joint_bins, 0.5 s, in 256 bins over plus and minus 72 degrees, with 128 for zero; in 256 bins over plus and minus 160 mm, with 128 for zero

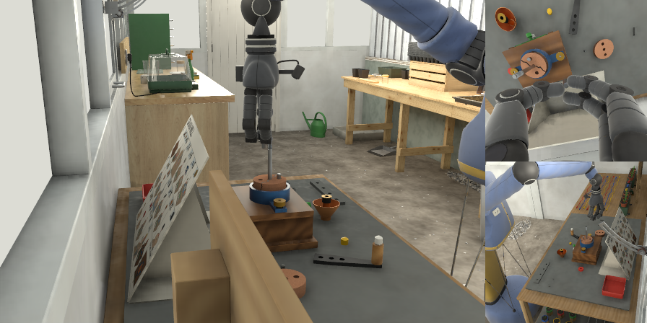R joints 125 12 -121 85 -71 36 99, 839 -10 261, -1 0 -100, 50 87 0, 0, tips 0 -14 159, 15 10 161, -15 5 158. Torso joints 593. Base. Camera 1202 888 487, -33 -91 -27, -94 34 -1

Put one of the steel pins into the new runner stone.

117 109 124 111 137 128 109 0 128 128 128 128 128 128 128 128 128 128 128 128 128
